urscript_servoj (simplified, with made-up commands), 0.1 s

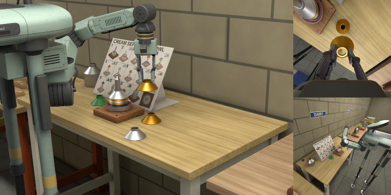R joints -58 108 62 118 60 104 67, 590 -38 209, 1 0 -100, 71 -70 1, 31. Torso joints 602. Base. Camera -404 -1318 645, 58 75 -31, 79 -62 -3
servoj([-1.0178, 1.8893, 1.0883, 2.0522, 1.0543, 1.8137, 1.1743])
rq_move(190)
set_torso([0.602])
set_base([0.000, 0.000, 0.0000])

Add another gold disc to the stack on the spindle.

servoj([-1.1544, 1.8989, 1.0576, 2.0256, 1.0336, 1.8519, 1.3174])
rq_move(213)
